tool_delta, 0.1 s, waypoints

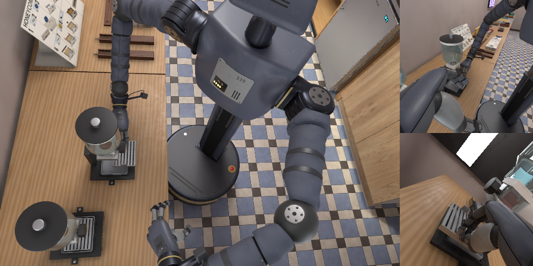R -158 1169 461, 1 89 -45, 10 -45 -89, 0, tips 15 41 123, 23 53 125, 6 52 125, -10 43 56, -22 42 51. L 54 838 99, 39 76 52, 74 8 -67, 76, tips 15 -1 124, 23 -92 125, 7 -92 126, -10 -40 65, -21 -39 59. Base. Camera 2020, 13 91 40, 99 -15 0

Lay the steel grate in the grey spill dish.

R484506505499499502500t505541473i495476486m498474480r500500500l500500500 L500500500499501501500t500500500i500500500m500500500r500500500l500500500 B500500500
